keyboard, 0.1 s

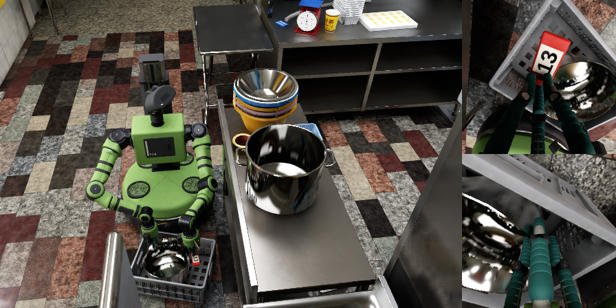R -412 1858 1329, 7 99 -11, -76 13 64, 28. L -169 1708 1177, 10 99 -4, -53 2 -85, 12. Camera 1999, 0 67 75, 100 -1 0

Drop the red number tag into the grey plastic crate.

R> a1 r12 w1 L> f18 w8 e1 x12
